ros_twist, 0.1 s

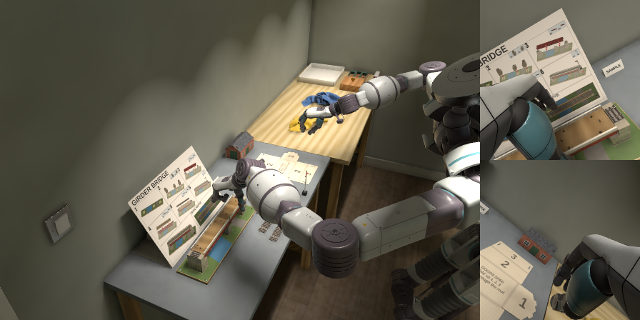R 609 -499 1023, 30 -16 -94, 94 -12 32, 14, tips 21 41 153, 30 75 154, 5 75 154. L 856 97 983, -1 -9 -100, -98 17 -1, 72, tips 21 3 154, 21 -122 155, 8 -55 93. Camera 504 1187 1939, 22 -81 -55, -97 -25 -2

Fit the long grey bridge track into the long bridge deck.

right_twist: {linear: {x: 0.000, y: 0.000, z: 0.000}, angular: {x: 0.00, y: 0.00, z: 0.00}}
right_gripper: {position: 0.014}
right_thumb: {thumb_x: 0.000, thumb_y: 0.000, thumb_z: 0.000}
right_index: {index_x: 0.000, index_y: 0.000, index_z: 0.000}
right_middle: {middle_x: 0.000, middle_y: 0.000, middle_z: 0.000}
left_twist: {linear: {x: -0.066, y: -0.025, z: 0.000}, angular: {x: 0.00, y: 0.00, z: 0.00}}
left_gripper: {position: 0.058}
left_thumb: {thumb_x: 0.001, thumb_y: -0.024, thumb_z: 0.005}
left_index: {index_x: -0.002, index_y: 0.037, index_z: -0.001}
left_middle: {middle_x: 0.000, middle_y: 0.000, middle_z: 0.000}
